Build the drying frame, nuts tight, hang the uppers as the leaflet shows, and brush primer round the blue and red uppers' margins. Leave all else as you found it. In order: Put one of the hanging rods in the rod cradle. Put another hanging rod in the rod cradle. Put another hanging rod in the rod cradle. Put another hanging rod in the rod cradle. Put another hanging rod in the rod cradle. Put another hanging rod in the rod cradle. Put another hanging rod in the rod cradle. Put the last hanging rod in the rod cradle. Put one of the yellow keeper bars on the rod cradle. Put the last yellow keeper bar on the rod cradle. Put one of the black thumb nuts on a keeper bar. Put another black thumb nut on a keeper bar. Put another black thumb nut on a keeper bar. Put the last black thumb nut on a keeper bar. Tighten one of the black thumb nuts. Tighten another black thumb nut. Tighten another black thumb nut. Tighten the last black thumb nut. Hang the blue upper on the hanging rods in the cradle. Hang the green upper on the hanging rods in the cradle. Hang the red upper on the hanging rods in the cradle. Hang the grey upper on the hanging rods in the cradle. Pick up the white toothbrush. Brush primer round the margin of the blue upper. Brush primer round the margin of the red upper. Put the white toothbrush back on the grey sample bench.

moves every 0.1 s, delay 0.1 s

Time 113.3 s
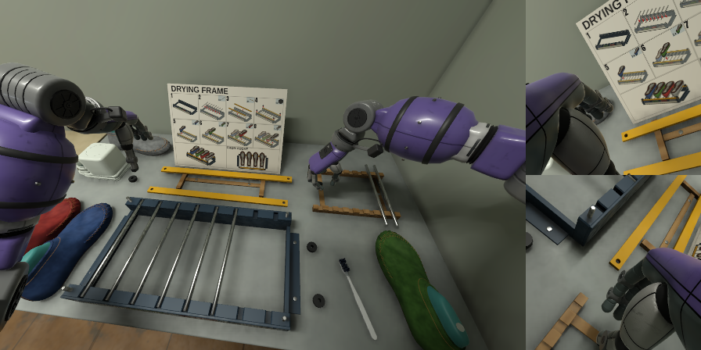C548 R553616345534594497406534501020t515529624i524564625m506564626r490540566e601547293 L424582346500600500512500401096t515512623i521394624m504394625r488393622e403576265 E493549

R552511508501504495500
R552511508501504495500
R552511508501503495500e507496494
R553511508500503495500e504498496
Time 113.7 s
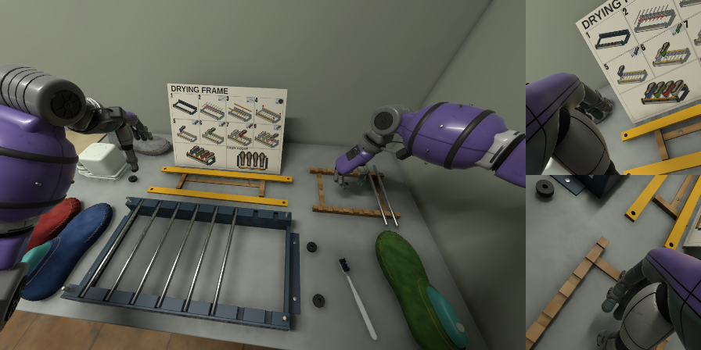C548 R576620349540591496409540506020t515529624i524564625m506564626r490540566e606547288 L424582346500600500512500401096t515512623i521394624m504394625r488393622e403576264 E493549

R550510508500503495500e501501499
R541509506501503495500
R529506504
R513503502
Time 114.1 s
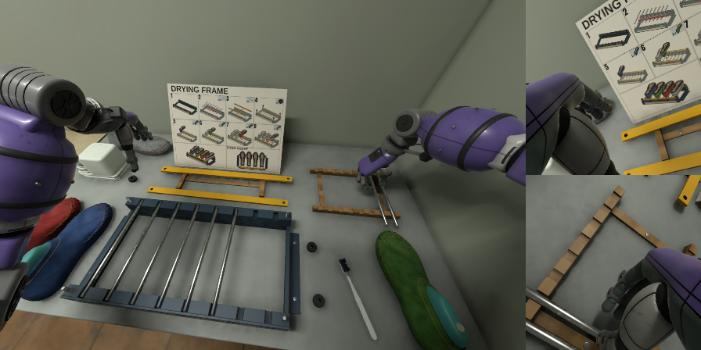C548 R596624351546589495412546510020t515529624i524564625m506564626r490540566e607547287 L424582346500600500512500401096t515512623i521394624m504394625r488393622e403576264 E493549

hold
hold
hold
R500510500
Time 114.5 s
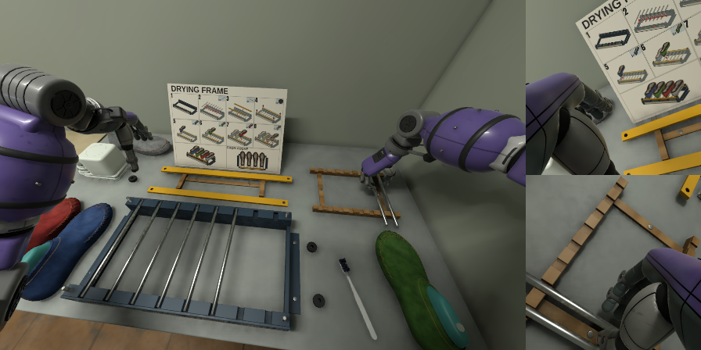C548 R597625351546588495412547510020t515529624i524564625m506564626r490540566e607548287 L424582346500600500512500401096t515512623i521394624m504394625r488393622e403576264 E493549

R501520501
R501521501
R501515501
R500508500
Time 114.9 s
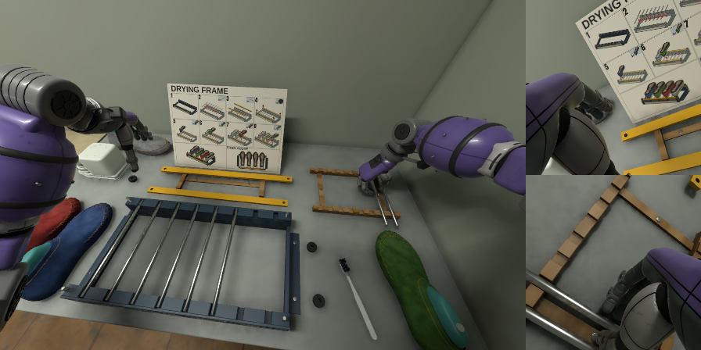C548 R598632352546588495412547510020t515529624i524564625m506564626r490540566e605551288 L424582346500600500512500401096t515512623i521394624m504394625r488393622e403576264 E493549

hold
hold
R500500500t500501500i500498500m500496499
Rt500503500i500496500m500494499
Ri500496500
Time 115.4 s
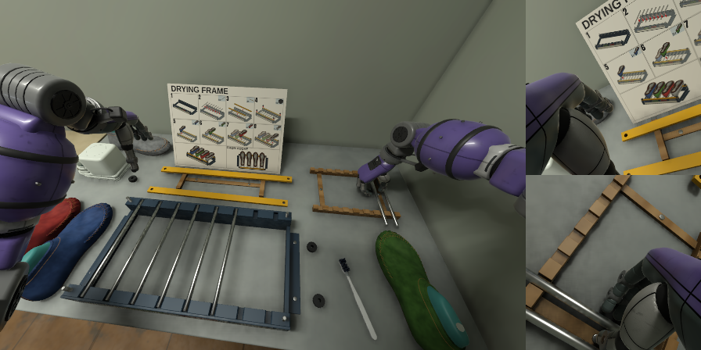C548 R598633352546588495412547510018t515530624i524563625m506562625r490540566e604552288 L424582346500600500512500401096t515512623i521394624m504394625r488393622e403576265 E493549

Rt500503501i500495500m500495500
Rt500503500i500495500m500496500
Rt500503500i500495500m500496500
Rt500505500i500495500m500501500
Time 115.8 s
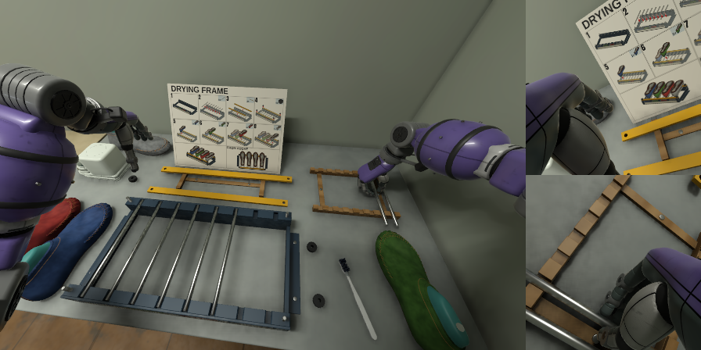C548 R598633352546588495412547510009t515533624i524557625m506557625r490540566e604552288 L424582346500600500512500401096t515512623i521394624m504394625r488393622e403576265 E493549

Rt500499500i500495500m500501500
Rt500503499i499498499m500498499
Rt500508497i498496498m500494498r500500498
Rt501514495i498494497m499492497r500500497
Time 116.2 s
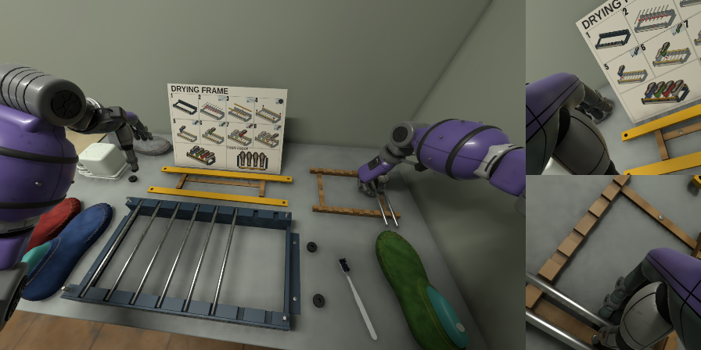C548 R598633352546588495412547510007t515534624i524555626m506556625r490540566e604552288 L424582346500600500512500401096t515512623i521394624m504394625r488393622e403576264 E493549

hold
Rt501513496i499493497r500500497
Rr500500497
R500498500
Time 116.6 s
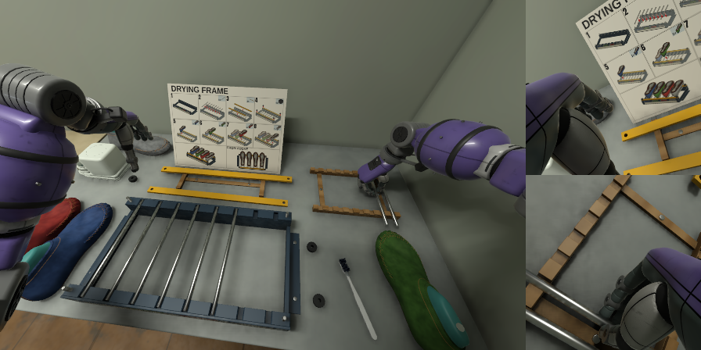C548 R598633352546588495412547510005t515535624i524555625m506555625r490541562e604552288 L424582346500600500512500401096t515512623i521394624m504394625r488393622e403576265 E493549

R499486500r500500497
R495473498499499499500
R480470493499499498500t501504499i499497499r500501497
R462476489499498498500t501504499
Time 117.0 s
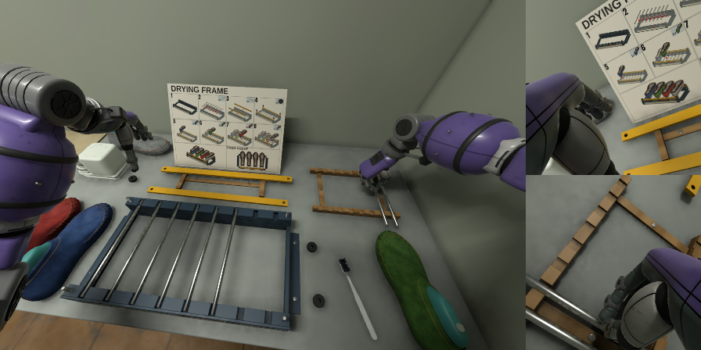C548 R596626351547588495413548509000t515543622i523552624m505551623r490541559e606549287 L424582346500600500512500401096t515512623i521394624m504394625r488393622e403576265 E493549

R451482486499498497500t500494503i501502502m501502502r500499508e501490502
R449486484498498497500t500498502i501499501m501500502
R448488484498498497500
R446489483498497497500t500503501i500497500
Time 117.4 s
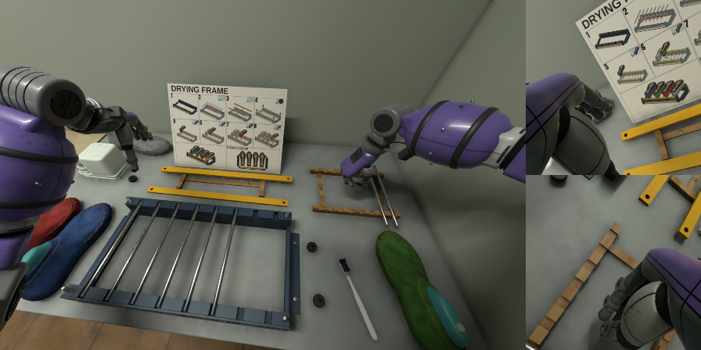C548 R575618345551586495414551506000t515539624i524552625m506552625r490540565e607545287 L424582346500600500512500401096t515512623i521394624m504394625r488393622e403576265 E493549

R449489484498498497500t500501500i499500500
R467493490t500506498i499497499m499496498r500501499
R490498497t501512496i498493498m499494497r500500497
R500500500t501513495i498492498m499493497
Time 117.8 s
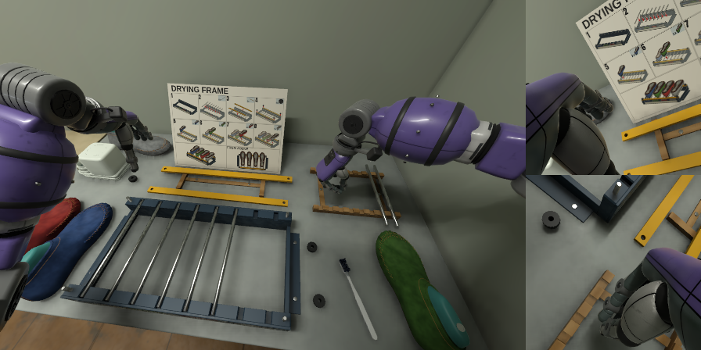C548 R559614340555584495416555503000t515541624i523551625m506550625r490540566e602546292 L424582346500600500512500401096t515512623i521394624m504394625r488393622e404576265 E493549

Rt500504499i499497499m500498499r500500497
Rt500502499i500498499m500499500r500500497
Rr500500497
R500500500r500501498
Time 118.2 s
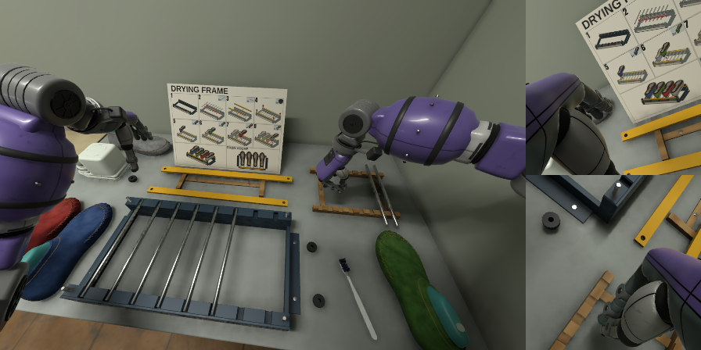C548 R559614340554584494416554503000t515540624i523548625m506549625r490540562e602546293 L424582346500600500512500401096t515512623i521394624m504394625r488393622e403576265 E493549

Rt501505499
Ri500501500
Rt501504498
Rt500504498i500502500r500500501
Rr500500502
R501501501t500505499
R509506508501502500500t501502500i501505501m500502500
